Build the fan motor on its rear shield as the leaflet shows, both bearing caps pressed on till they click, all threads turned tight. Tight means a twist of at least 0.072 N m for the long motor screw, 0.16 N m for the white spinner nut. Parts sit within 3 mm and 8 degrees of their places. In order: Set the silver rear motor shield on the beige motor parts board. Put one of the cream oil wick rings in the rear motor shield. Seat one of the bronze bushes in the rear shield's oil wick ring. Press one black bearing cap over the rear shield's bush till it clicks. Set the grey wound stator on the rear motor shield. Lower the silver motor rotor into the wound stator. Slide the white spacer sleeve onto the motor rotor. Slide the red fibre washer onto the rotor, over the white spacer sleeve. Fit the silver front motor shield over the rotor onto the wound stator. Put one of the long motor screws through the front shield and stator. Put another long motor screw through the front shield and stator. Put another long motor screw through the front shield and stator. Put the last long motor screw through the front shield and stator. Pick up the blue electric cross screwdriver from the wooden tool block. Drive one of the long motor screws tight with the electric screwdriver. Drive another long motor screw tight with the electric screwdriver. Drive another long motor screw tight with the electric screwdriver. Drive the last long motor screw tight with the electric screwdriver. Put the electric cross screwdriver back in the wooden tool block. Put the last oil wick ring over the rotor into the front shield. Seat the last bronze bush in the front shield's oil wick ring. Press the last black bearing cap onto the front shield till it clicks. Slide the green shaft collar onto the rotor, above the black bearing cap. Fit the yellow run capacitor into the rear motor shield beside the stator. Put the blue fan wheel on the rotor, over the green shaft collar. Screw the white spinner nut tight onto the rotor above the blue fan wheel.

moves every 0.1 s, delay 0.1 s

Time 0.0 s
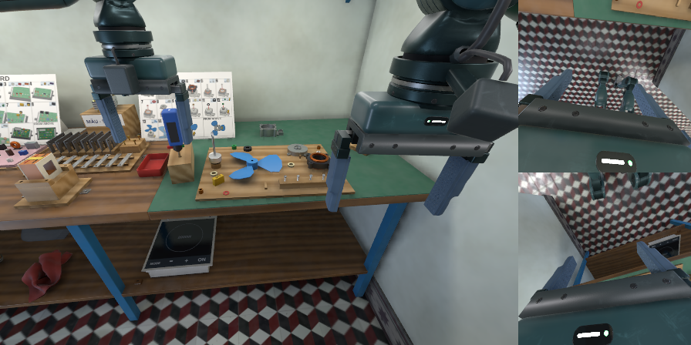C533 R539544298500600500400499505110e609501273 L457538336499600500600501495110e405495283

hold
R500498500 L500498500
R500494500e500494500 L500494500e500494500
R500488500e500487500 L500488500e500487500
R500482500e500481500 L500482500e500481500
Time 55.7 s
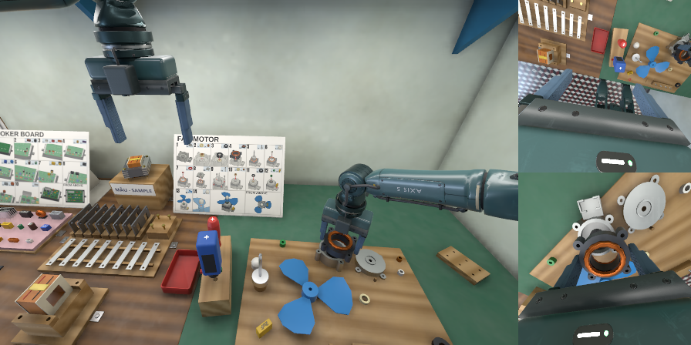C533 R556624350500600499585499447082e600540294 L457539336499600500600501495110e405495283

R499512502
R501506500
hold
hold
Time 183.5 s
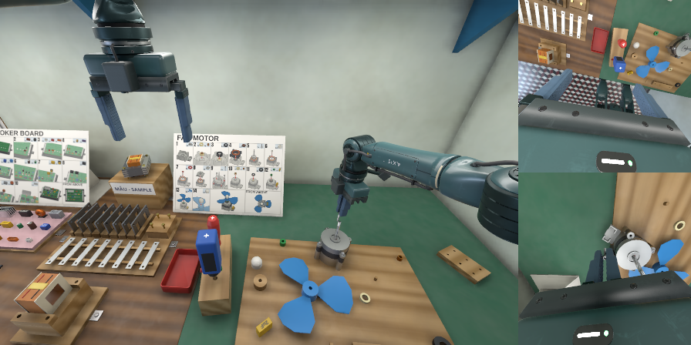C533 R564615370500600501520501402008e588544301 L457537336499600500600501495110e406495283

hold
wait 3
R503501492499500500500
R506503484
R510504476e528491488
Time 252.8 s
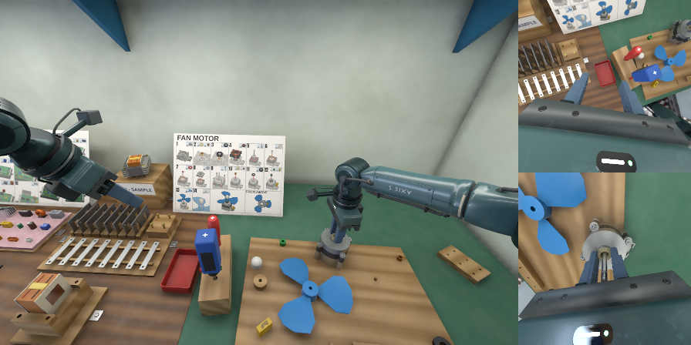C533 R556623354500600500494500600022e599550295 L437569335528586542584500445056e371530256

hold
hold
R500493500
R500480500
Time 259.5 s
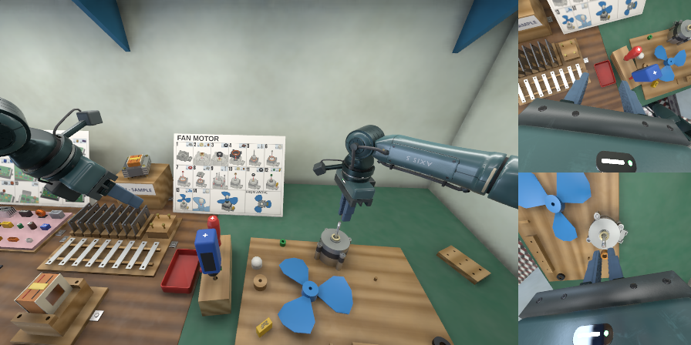C533 R558603355500600500495500600013e602541294 L437569335528586542584500445056e371530256

R496503500
R496504500
R498504500
R500505500
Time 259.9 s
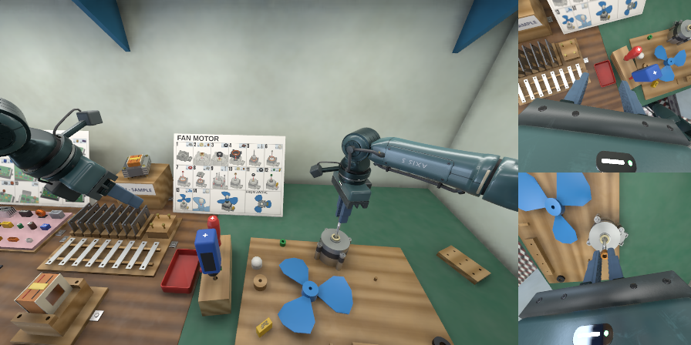C533 R556605355500600500495500600013e601541294 L437569335528586542584500445056e371530256

R501505500
R501505500
R500505500
R500505500
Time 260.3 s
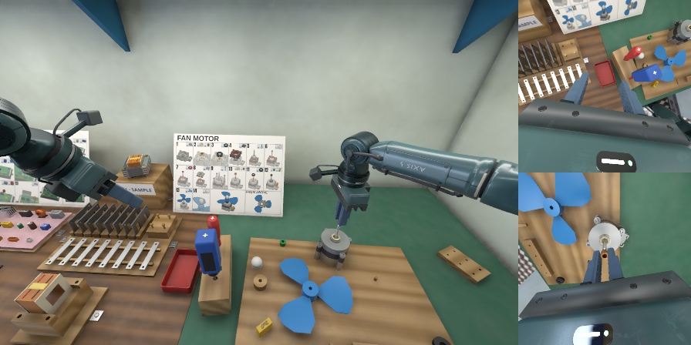C533 R556607354500600500495500600013e601543295 L437569335528586542584500445056e371530256

R500504500
R500504500
R500504500
R500504500
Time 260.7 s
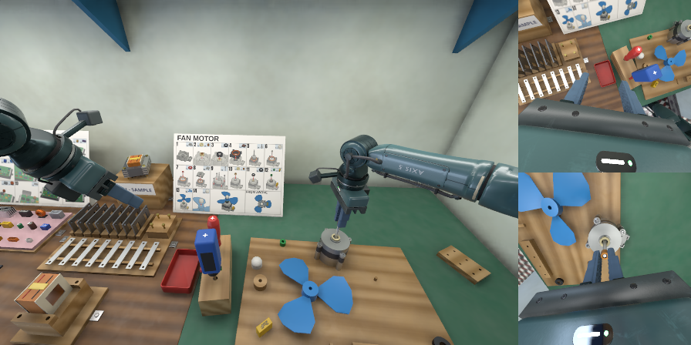C533 R556609354500600500495500600013e600543295 L437569335528586542584500445056e371530256

R500500500
hold
hold
hold
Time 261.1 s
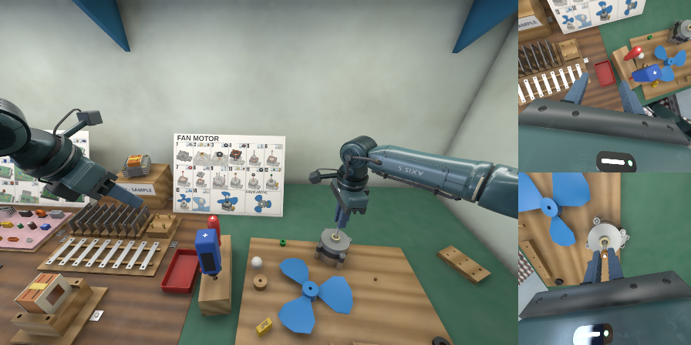C533 R556609354500600500495500600013e600543295 L437569335528586542584500445056e371530256

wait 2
R500501501503500500500
R500502501505500501500
R500502500501500503500
R499502499496500505500
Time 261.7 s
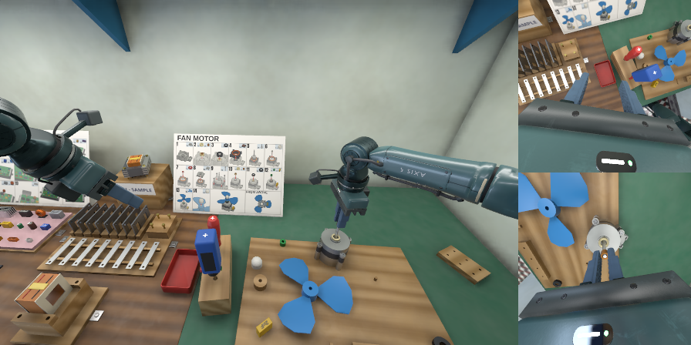C533 R556609355499600504494496600013e602543294 L437569335528586542584500445056e372530256

R499502499493500501500
R500501499493500495500
R501499500499500492500
R501499501505500493500
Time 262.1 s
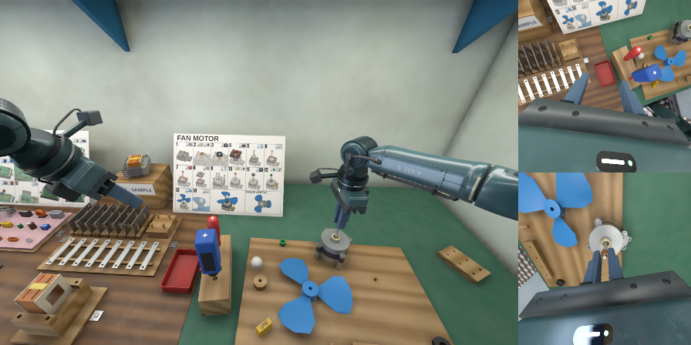C533 R556610354499600496495504600013e599544295 L437569335528586542584500445056e371530256

R501500500504500499500
R500500500501500504500
R500500500500500504500
hold
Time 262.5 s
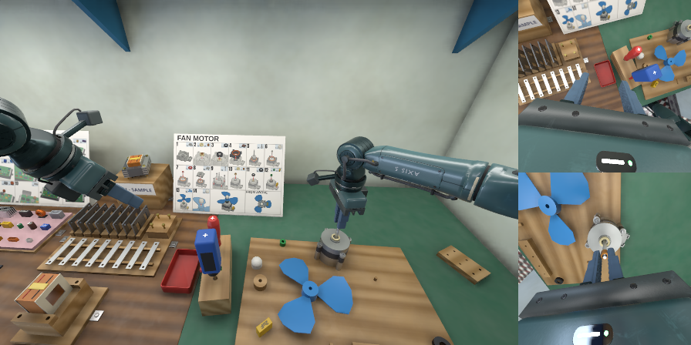C533 R556610354502600500494500600013e600544295 L437569335528586542584500445056e371530256

R500500500500500501500
hold
hold
R500507500
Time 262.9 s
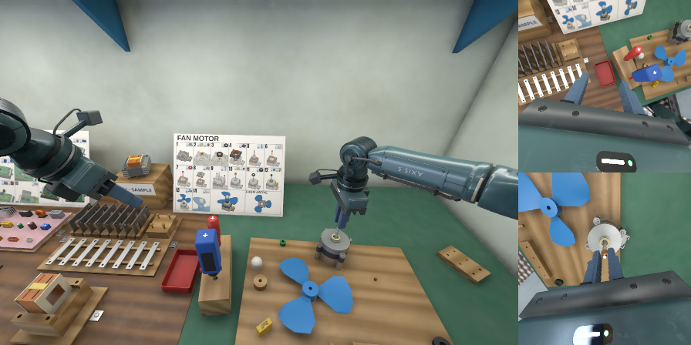C533 R556609354500600500495500600013e600544295 L437569335528586542584500445056e371530256

R500513500
R500519500
R500521500
R500519500
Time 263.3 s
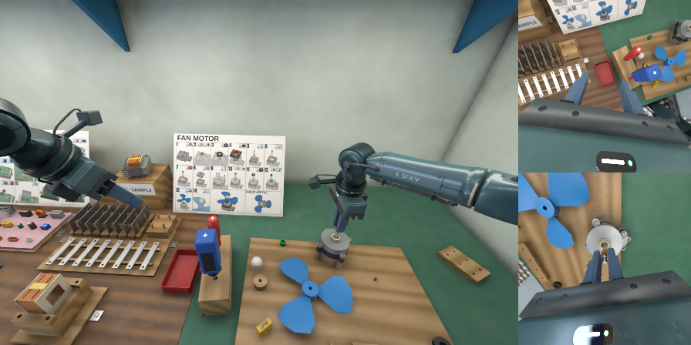C533 R556616354500600500495500600013e600547295 L437569335528586542584500445056e371530256

R500514501
R500511500
R500509500
R500508500
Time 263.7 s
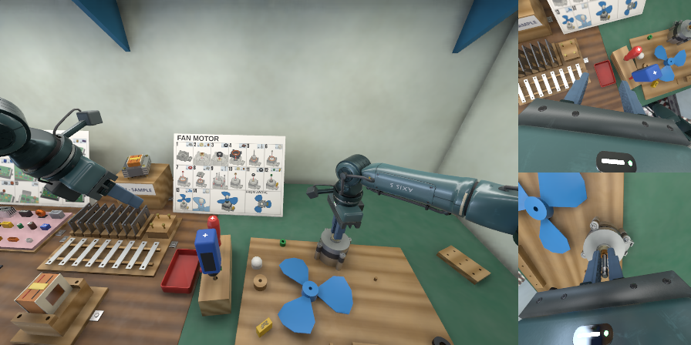C533 R556621355500600500495500600013e599549295 L437569335528586542584500445056e372530256

R500510500
R500510500
hold
hold
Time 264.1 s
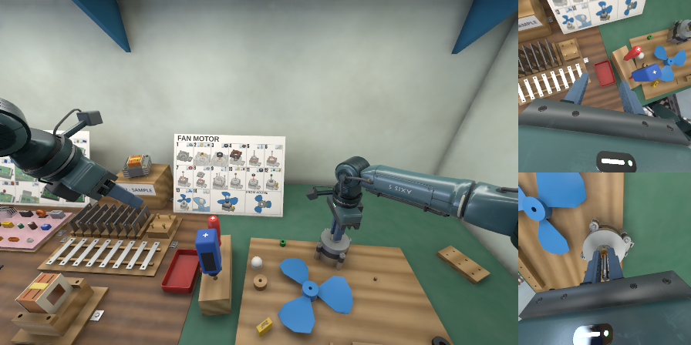C533 R556622355500600500495500600013e599550296 L437569335528586542584500445056e372530257

hold
R501505500
R501502500500500500510
R501501500500500500508
hold
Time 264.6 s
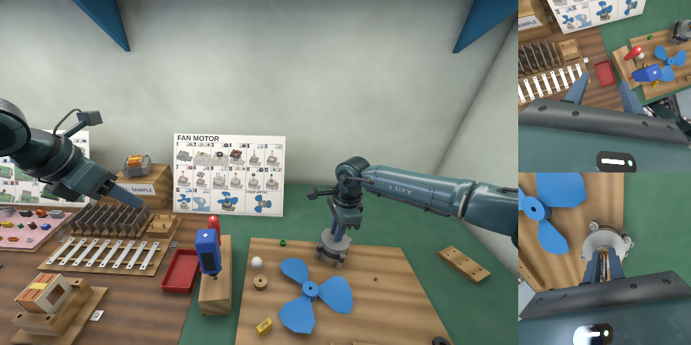C533 R556622355500600500495500600020e599550295 L437569335528586542584500445056e371530256

hold
R500499500
R499493500
R499487500
R500490500
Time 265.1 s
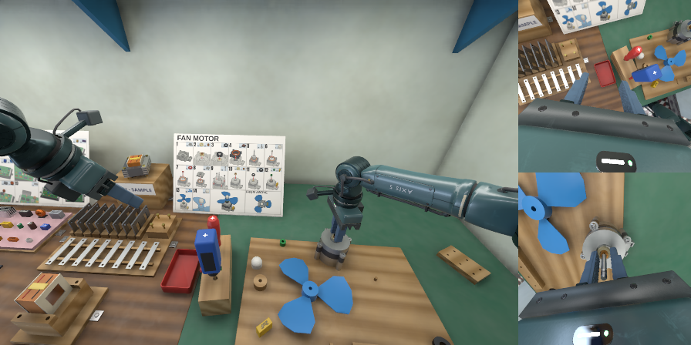C533 R556621355500600500495500600021e599549295 L437569335528586542584500445056e371530256

R500496500
hold
R500500500500500500490
hold
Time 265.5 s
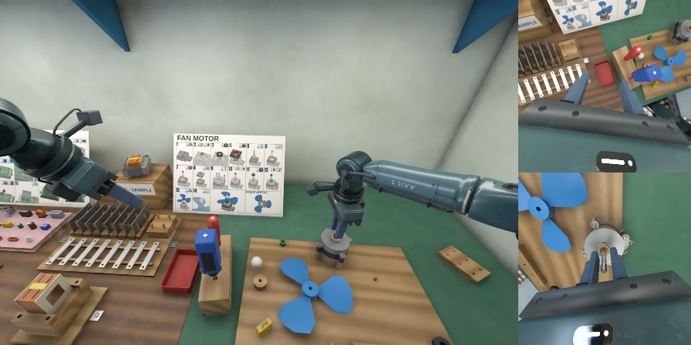C533 R556618355500600500495500600021e599548295 L437569335528586542584500445056e371530256

hold
hold
R500501500
R500504500
R500508500
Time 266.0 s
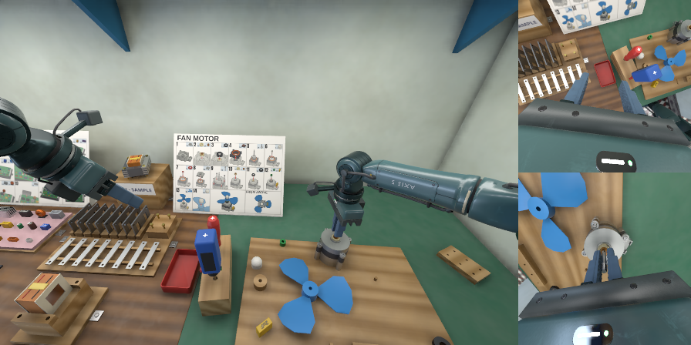C533 R556619355500600500495500600011e599548295 L437569335528586542584500445056e371530256

R500509500
R500509500
R500512500
R500516500
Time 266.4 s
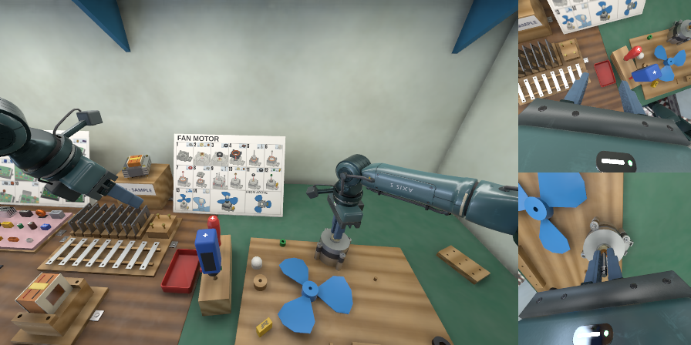C533 R556621355500600501495499600011e599550295 L437569335528586542584500445056e372530257

R500518500
R501520500
R501521500
hold
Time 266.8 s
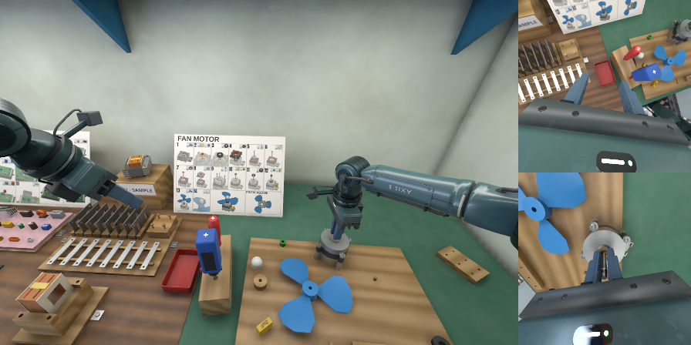C532 R556622356500600501495499600011e599550296 L437569335528586542584500445056e372531257

hold
R501522500
R501524500
R501525500
R501526500
hold
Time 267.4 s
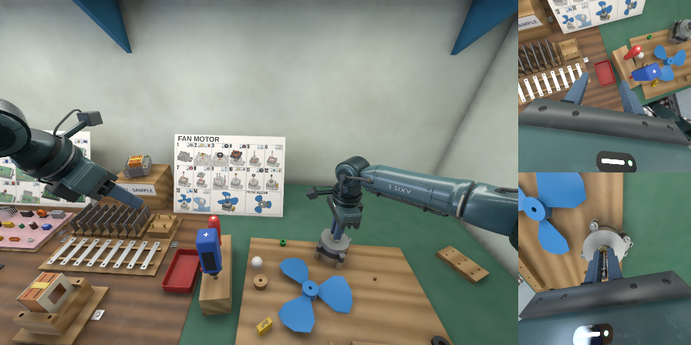C532 R557622356500600501495499600011e599550297 L437569335528586543584500445056e372531258

hold
R501527500
R501528500
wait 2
R500514500
R500499500
R500477500499500500500
R500455498500500500536
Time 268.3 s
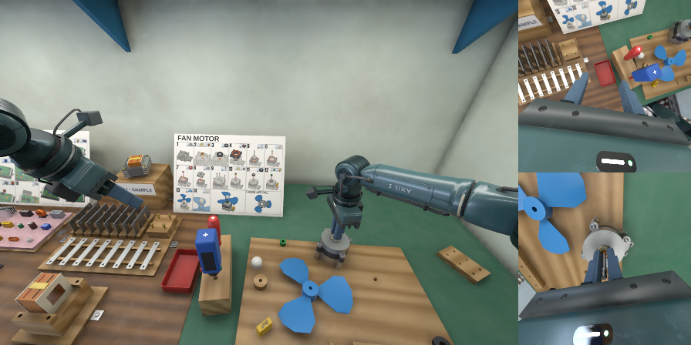C533 R556621355500600500495500600011e599550295 L437569335528586542584500445056e371530256

R504454492
R511471485
R520495475
R528512465e535500472
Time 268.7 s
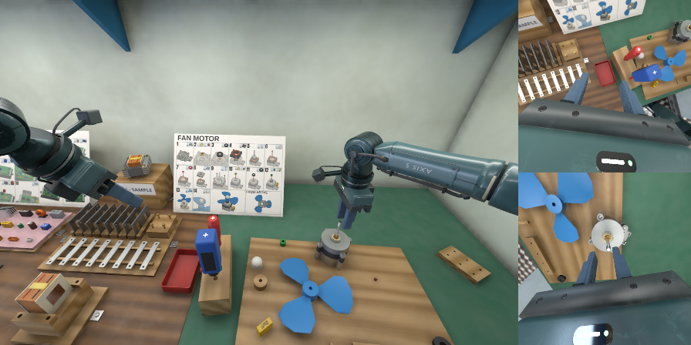C533 R560604350500600500495500600038e607542290 L437569335528586542584500445056e372530256

R532520459e537504466
R531521459e535505463
R531521459e530505464
R532522458
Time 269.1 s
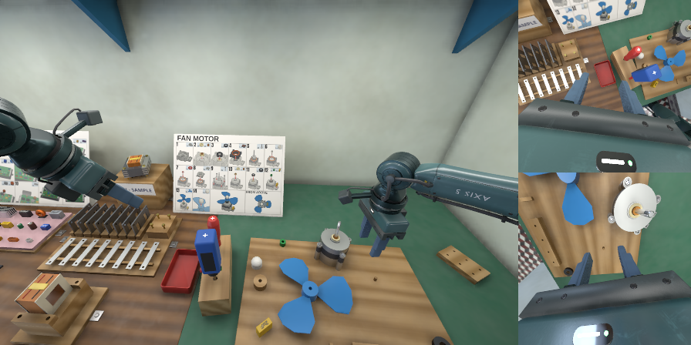C533 R571611335500600501495499600047e619544279 L437569335528586542584500445056e371530256

R532521459
R531521459
R531521458
R531521459
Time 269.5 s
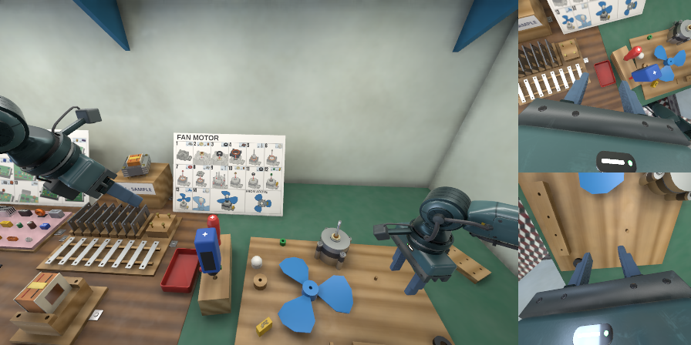C533 R585619317500600501495499600047e630545261 L437568335528586542584500445056e371530256

R531521460
R529522462
R520522474
R510522487
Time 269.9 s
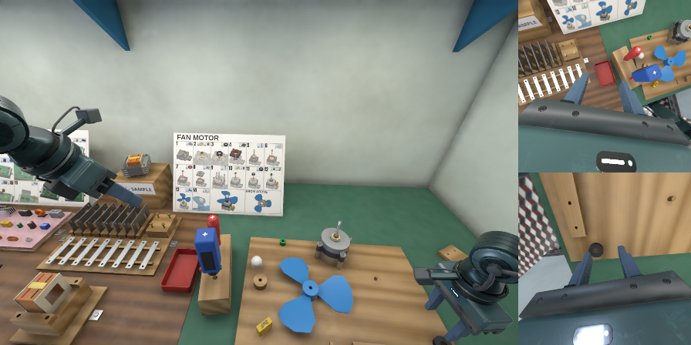C533 R599629298500600500495500600047e636546240 L437568335528586542584500445056e371530256

R503517497
R500510501
hold
R500501500
